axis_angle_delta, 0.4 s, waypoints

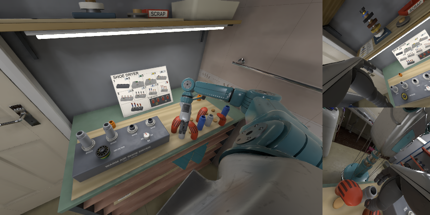R 321 -406 102, 0 0 -100, -50 87 0, 55, tips 15 12 124, 21 82 125, 4 82 125. L 402 -79 616, 0 0 -100, -100 0 0, 96, tips 15 12 123, 21 -106 124, 4 -106 125. Base. Camera 118 -57 563, 57 -51 -64, -67 -74 0

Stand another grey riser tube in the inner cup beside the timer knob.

right position: 0.0 0.0 -3.1; gripper: 4.2; thumb: 0.0 0.7 0.0; index: 0.0 -0.8 0.0; middle: 0.0 -0.8 0.0
